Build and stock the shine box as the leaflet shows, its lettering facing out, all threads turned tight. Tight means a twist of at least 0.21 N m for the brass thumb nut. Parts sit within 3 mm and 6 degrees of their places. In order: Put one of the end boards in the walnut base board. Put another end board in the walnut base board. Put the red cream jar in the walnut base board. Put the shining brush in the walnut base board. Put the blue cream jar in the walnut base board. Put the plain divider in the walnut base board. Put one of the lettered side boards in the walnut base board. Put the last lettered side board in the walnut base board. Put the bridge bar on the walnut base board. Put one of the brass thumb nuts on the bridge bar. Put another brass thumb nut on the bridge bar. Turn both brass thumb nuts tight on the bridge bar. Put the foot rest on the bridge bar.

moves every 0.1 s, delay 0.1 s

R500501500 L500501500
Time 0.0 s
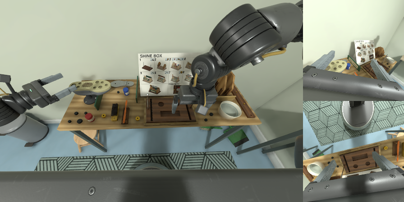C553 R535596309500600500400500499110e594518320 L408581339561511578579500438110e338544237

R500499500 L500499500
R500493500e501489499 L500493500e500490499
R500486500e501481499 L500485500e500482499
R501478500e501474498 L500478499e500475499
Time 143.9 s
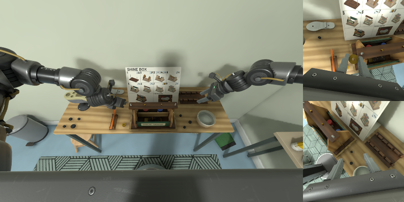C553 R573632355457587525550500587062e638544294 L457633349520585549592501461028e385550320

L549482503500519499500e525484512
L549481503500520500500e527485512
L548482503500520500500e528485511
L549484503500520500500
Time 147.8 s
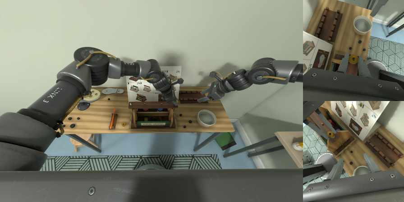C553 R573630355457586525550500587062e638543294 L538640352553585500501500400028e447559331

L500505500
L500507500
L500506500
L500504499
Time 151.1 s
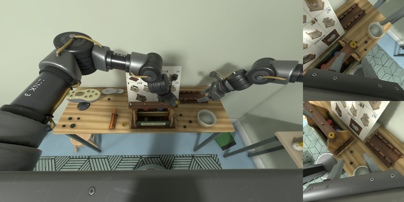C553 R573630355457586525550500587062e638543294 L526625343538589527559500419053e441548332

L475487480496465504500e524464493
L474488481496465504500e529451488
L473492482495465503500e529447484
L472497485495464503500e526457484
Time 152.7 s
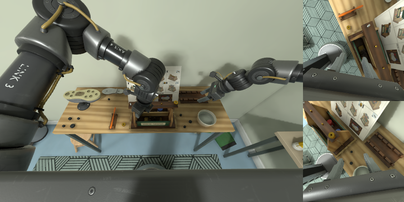C553 R573630355457586525550500587062e638543294 L484627326482598513558500581053e447527328

L475515496498465496500
L474521500499465496500
L473526504499465495500
L473530508500466495500
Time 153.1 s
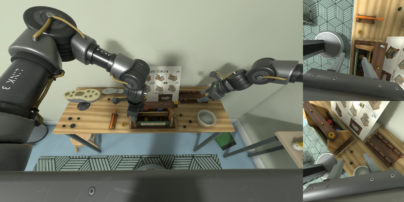C553 R573630355456586525550500587062e638543294 L472634325485599501508500600053e434534331

L473533510501466495500
L473534511501466496500
L472534511502465496500
L472533511503465496500
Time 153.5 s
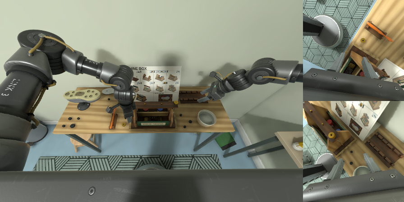C553 R573630355457586525550500587062e638543294 L463645328491600497466500594053e417546331

L473534511503466496500
L474535511503468496500e470522490
L477536510503471497500e475522490
L483536508503478498500
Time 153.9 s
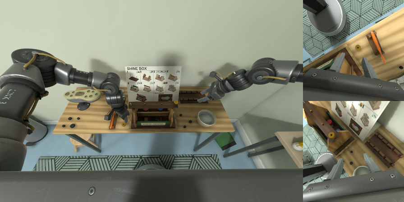C553 R573630355457587525550500587062e639543294 L451660333498600498423500564053e403558327

R500501500500499500482 L489535505502486499500
R497501499499497499500 L495528502501493499500
R494501499499493497500 L498520501
R487500498498487495500 L500511501
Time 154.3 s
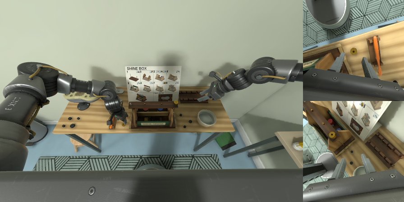C553 R572630354456587524548500588046e638542294 L447671335500600500413500549053e398568324

R481499497497481493500
R476499496497476491500e470489530 L500501500
R473499496498472489500e465488532
R472499496499470488500
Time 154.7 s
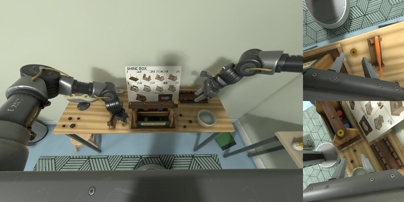C553 R565629353462592509521499598044e630539303 L447674335500600500413500549053e399570324

R474499497499472489500
R483499497499482493500
hold
hold
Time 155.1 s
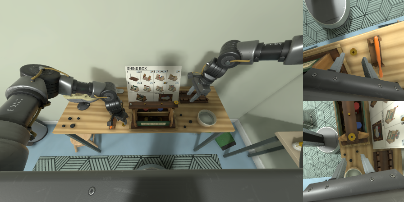C553 R556628352472596497490500600044e615534314 L447674335500600500413501549053e399569324

hold
hold
hold
hold
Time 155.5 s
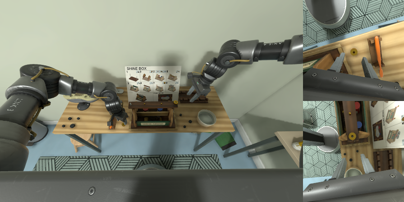C553 R556628352472596497489500599044e614534315 L447674335500600500413500549053e398569324

R498501500
hold
hold
hold
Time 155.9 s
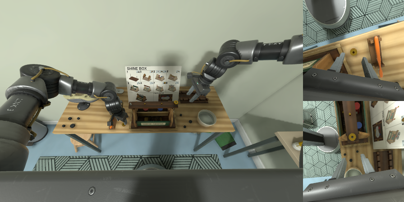C553 R556628352472596497490500599044e614534315 L447674335500600500413500549053e399569324

hold
R489500500502488495500
R479499499503477491500
R472498499503471489500
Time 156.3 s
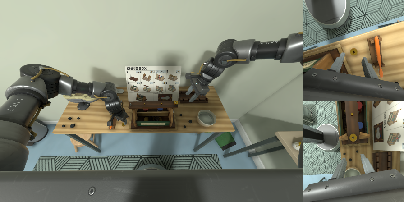C553 R553628352476597496480499598044e612533316 L447674335500600500413500549053e398569324

R472498499504470489500
R473498500505471490500
R476500500506473491500
R482505500505478493500
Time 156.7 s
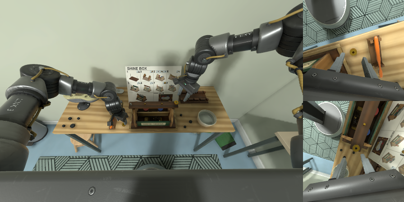C553 R543627352493600496443499582044e594527324 L447674335500600500413501549053e399569324

R487510500504484495500
R492517500503491497500
R496522500501496499500
R499525500e494510504
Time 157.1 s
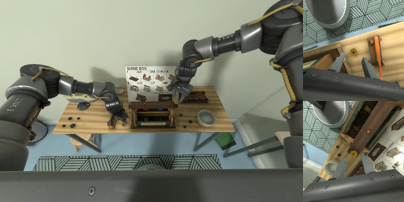C553 R538632352500600500427500569044e583527327 L447674335500600500413500549053e399569324

R500525500e495512504
R500522500
R500519499
R500515499
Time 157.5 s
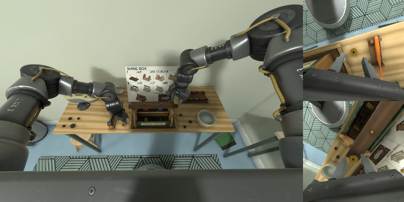C553 R537641352500600500427500569044e580533329 L447674335500600500413500549053e399570324

R500510500
R500505500
hold
hold
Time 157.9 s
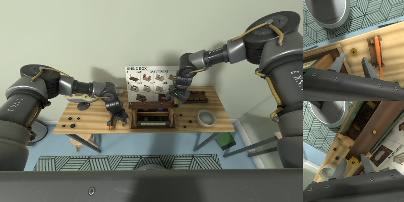C553 R537644352500600500427500569044e580537330 L447674335500600500413500549053e399570324

hold
hold
R501501500
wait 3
L500506500
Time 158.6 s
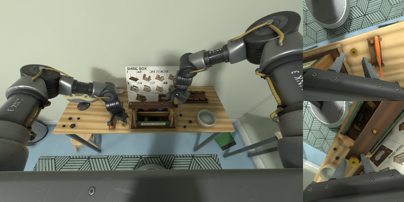C553 R538644352500600500427500569044e580537330 L447674335500600500413500549053e399570324

L500512500
L500520500
L500526500
L500527500
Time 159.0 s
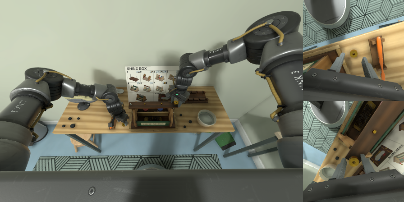C553 R538644352500600500427500569044e580537330 L447679335500600500413500549053e399573324

L500524500
L500516501e504505500
L500509500
L500504500
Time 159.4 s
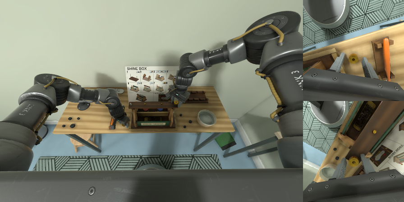C553 R538644352500600500427500569044e580537329 L447687335500600500413500549053e402579323

hold
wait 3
L500501500500500500460
L500501500500500500460
L500501500500500500460
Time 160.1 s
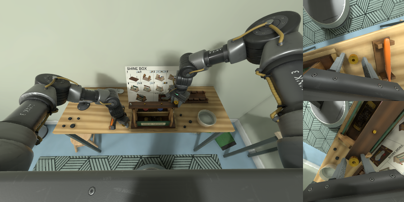C553 R538644352500600500427500569044e580537330 L447688335500600500413500549053e402579323

L500501500500500500460
L500501500500500500464
hold
L500499500
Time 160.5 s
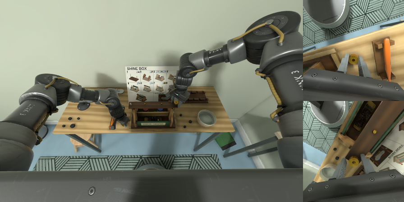C553 R538644352500600500427500569044e580537330 L447688335500600500413500549028e402579323

L500494500
L500485500
L500476500
L500467500
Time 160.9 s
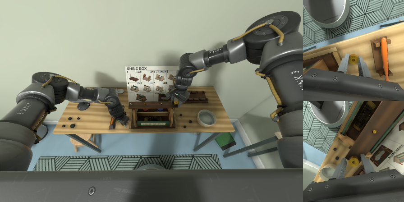C553 R538644352500600500427500569044e580537329 L447683335500600500413500549028e401577323

L500459500e491467504
L500455500e492463504
L500454500e493462503
L501454500
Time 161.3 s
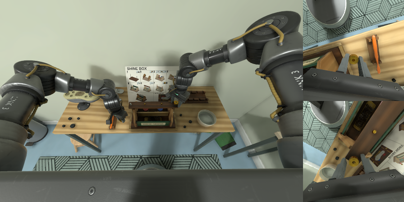C553 R538644352500600500427500569044e580537330 L447669335501600500413500549028e398566324

L501454500
L503456502
L507457507
L514460513
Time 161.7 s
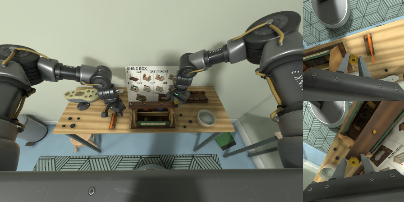C553 R538644352500600500427500569044e580536330 L448648336501600500413500549028e395553324

R501501500 L522463520e521468506
L527468525
L530472528
L528480525
